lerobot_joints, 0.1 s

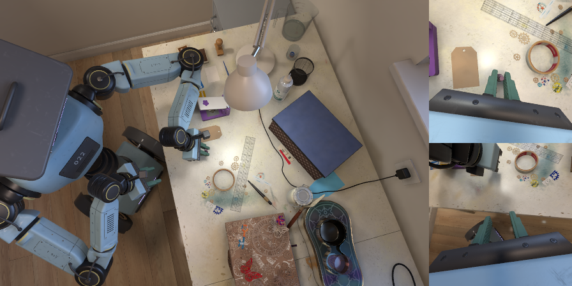R joints 63 10 -60 130 -122 100 38, 312 76 130, 27 51 -82, 88 -47 0, 39. L joints 65 56 -70 133 -132 103 96, 411 264 41, 45 24 -86, 47 -88 0, 14. Torso joints 124. Camera 573 52 1099, -14 23 -96, 86 51 0
{"right_j1.pos": 63.2, "right_j2.pos": 9.8, "right_j3.pos": -59.6, "right_j4.pos": 129.7, "right_j5.pos": -122.5, "right_j6.pos": 99.6, "right_j7.pos": 38.3, "right_grip.pos": 36, "left_j1.pos": 64.9, "left_j2.pos": 55.8, "left_j3.pos": -70.5, "left_j4.pos": 133.0, "left_j5.pos": -131.8, "left_j6.pos": 103.2, "left_j7.pos": 96.3, "left_grip.pos": 13, "t1.pos": 123.5}

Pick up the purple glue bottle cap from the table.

{"right_j1.pos": 63.2, "right_j2.pos": 9.8, "right_j3.pos": -59.6, "right_j4.pos": 129.7, "right_j5.pos": -122.5, "right_j6.pos": 99.6, "right_j7.pos": 38.3, "right_grip.pos": 36, "left_j1.pos": 63.0, "left_j2.pos": 55.3, "left_j3.pos": -71.9, "left_j4.pos": 132.6, "left_j5.pos": -134.7, "left_j6.pos": 101.8, "left_j7.pos": 96.6, "left_grip.pos": 0, "t1.pos": 123.6}
